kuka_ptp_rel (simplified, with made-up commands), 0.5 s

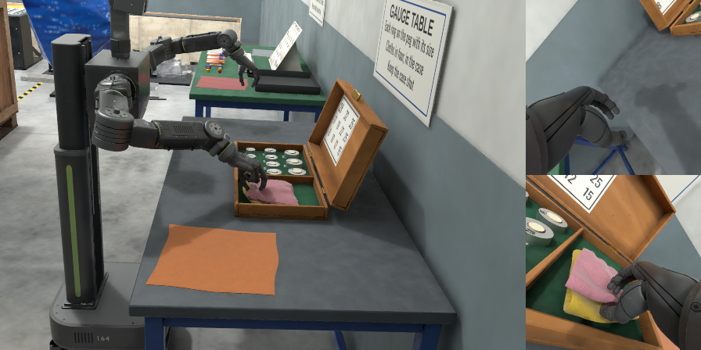R joints 95 85 -108 124 -148 55 -105, 504 -380 42, 25 -7 -97, 93 -25 26, 29, tips 13 19 104, 20 60 106, 5 60 105, -8 34 55, -18 33 49. L joints 107 84 -92 106 88 -67 13, 497 400 163, 1 0 -100, -98 17 -1, 29, tips 13 -19 104, 20 -60 105, 5 -60 105, -8 -34 56, -18 -33 50. Torso joints 649. Base. Camera 413 -1858 703, 7 92 -39, 100 -5 7

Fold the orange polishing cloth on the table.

R: PTP_REL {A1 4.57, A2 1.01, A3 5.24, A4 1.09, A5 11.16, A6 4.91, A7 -8.36}
R: GRIP(28.9)
L: GRIP(29.0)
